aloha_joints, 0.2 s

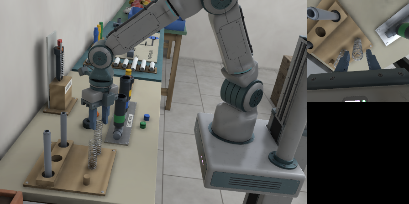R joints -40 28 -31 109 19 48 35, 516 125 945, 0 0 -100, -59 -81 0, 40. Torso joints 505. Camera 389 1003 1469, -3 -90 -44, -99 -2 12
[-0.697, 0.490, -0.545, 1.900, 0.338, 0.844, 0.610, 0.37, 0.505]

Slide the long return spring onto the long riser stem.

[-0.698, 0.489, -0.546, 1.899, 0.337, 0.846, 0.611, 0.18, 0.505]
